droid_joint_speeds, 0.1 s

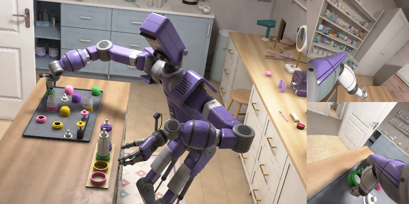R joints 118 64 -115 65 64 -78 107, 495 -607 50, 0 0 -100, -14 -99 0, 48, tips 15 13 124, 24 76 125, 7 76 125, -10 40 61. L joints -24 77 48 134 22 -49 142, 503 360 245, 79 -46 -41, -50 -86 1, 76, tips 15 -2 125, 24 -93 125, 6 -93 126, -10 -40 66. Torso joints 438. Base. Camera 1128 1507 1155, -48 -75 -46, -86 49 10

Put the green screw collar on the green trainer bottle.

[0.35, 0.25, 0.14, 0.70, -0.20, -0.42, -0.03, 0.65, 0.000, 0.000, 0.000, 0.000, 0.000, 0.000, 0.000, 0.000, 0.000, 0.000, 0.005, -0.016, -0.06, -0.26, -0.36, 0.17, -0.32, 0.69, -0.11, 0.20, 0.000, 0.000, 0.000, 0.000, 0.000, 0.000, 0.000, 0.000, 0.000, 0.000, 0.000, 0.000, 0.000, 0.000, 0.000, 0.00]
